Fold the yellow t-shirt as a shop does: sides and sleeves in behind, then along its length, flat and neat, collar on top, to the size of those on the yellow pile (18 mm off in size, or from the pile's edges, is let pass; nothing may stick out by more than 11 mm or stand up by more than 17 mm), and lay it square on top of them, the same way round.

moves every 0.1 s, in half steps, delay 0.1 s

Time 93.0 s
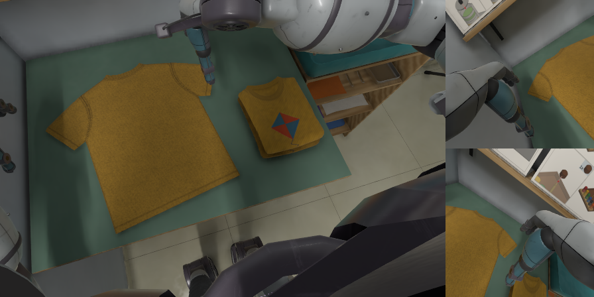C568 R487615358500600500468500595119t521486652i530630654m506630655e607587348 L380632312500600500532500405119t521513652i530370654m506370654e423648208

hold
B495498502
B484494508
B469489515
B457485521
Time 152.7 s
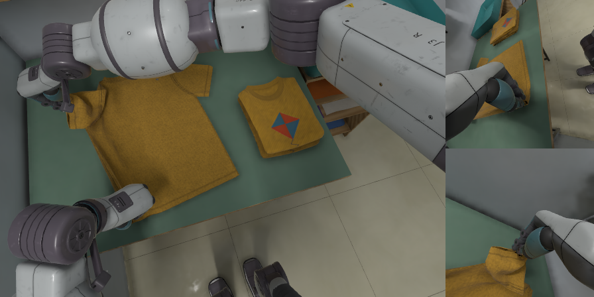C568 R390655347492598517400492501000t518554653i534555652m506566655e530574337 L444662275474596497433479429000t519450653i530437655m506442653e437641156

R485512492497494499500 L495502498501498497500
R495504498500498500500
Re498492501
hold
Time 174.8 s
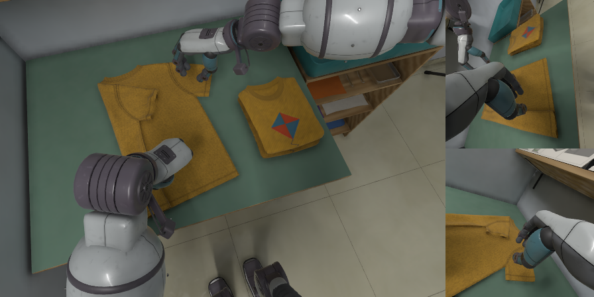C568 R481646369479598503410480539027t521534653i530581654m506581654e626572335 L465649298473596503444487418026t521466653i529418654m506419654e456651182

R520494491499512494500 L483498511504492491500
R512496496 L490500507
L497500504502498499500
R500502500499500498500
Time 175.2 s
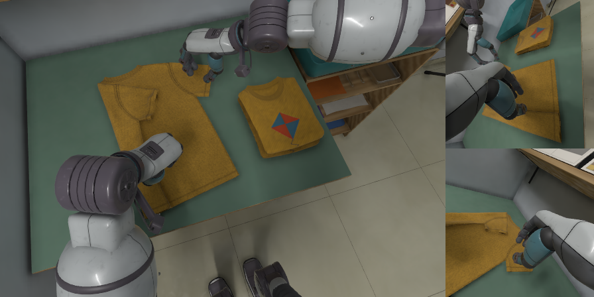C568 R485645367482598504412483545027t521534653i530581654m506581654e628573334 L462649300478598504448492415026t521466653i529418654m506419654e457651182

hold
hold
R503500494m500501500 L499502512m500499500
R509500486500498500500 L501502522502500499500
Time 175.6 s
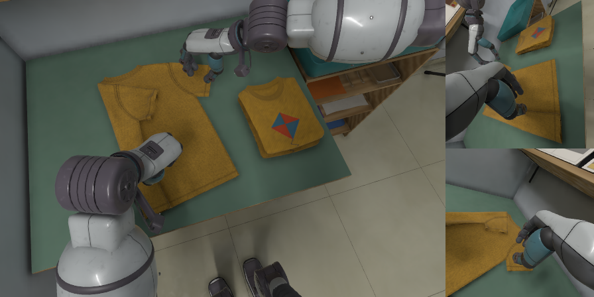C568 R485645367483598503412483545027t521534653i530581654m506581654e628573334 L462649300478598505448493415026t521466653i529419654m506419654e457651183

R512502480501498497500 L501500531504500498500e479496520
R515502476501498497500 L502500538504500498500e458492523
R515502474501498497500 L499500546505500497500e470494532
R516504471500498496500 L500502550505500497500
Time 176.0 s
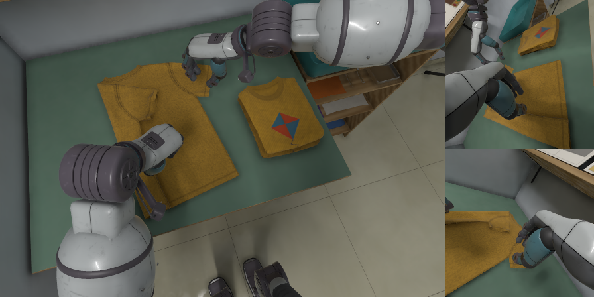C568 R487645363484599503412484544027t521534653i530581654m506582654e630573333 L463649307479598506448494415027t521466653i529419654m506418654e452650187

R518506466498496496500 L504502554505498497500
R520504465499496498500 L504500559505498497500e483494541
R522508461500496496500 L506502562507500496500e464488539
R521508459 L505502565507500496500e478490544
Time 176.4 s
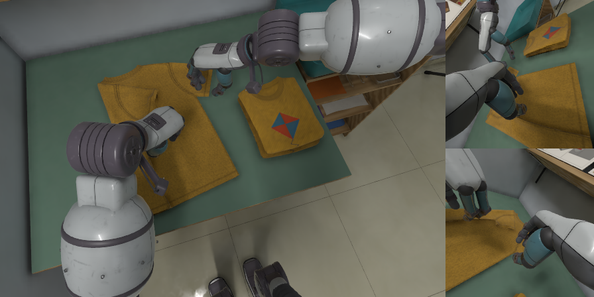C568 R492646355487599503410486542027t521534653i530581654m506582654e635572330 L463649321481598510449499414027t521466653i529419654m506418654e448649198

R519510458500496496500 L507504569507498496500
R520510457500496496500 L511502571507498496500e489492547
R523512454500496496500 L515504571507500496500e470484550
R520512453500496496500 L514506574505502497500e475484554
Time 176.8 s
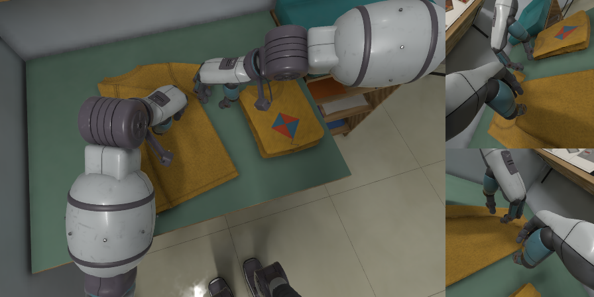C568 R497649345490599503409489539027t521534653i530581654m506582654e639573328 L465650336484598514450504414027t521466653i529419654m506418654e445647210

R518512452500496496500 L517508575503504496500e468478560
R518514452497496495500 L520510576501504497500e475476563
R517516450497496495500 L523514576501504497500e484476563
R516518449498496496500 L527518576501504497500e478472561
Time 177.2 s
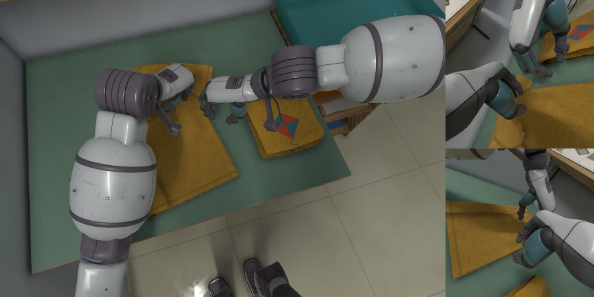C568 R501651335493600502407493537027t521534653i530581654m506582654e641574325 L470652352486598515448506415027t521466653i529419654m506418654e440642224

R517520448498498496500 L528520574501504497500e476470561
R517520448500498496500 L527522572503504496500e476466561
R515520451500496496500 L528524569502506495500e481468558
R513522452498496496500 L527524567e477462560
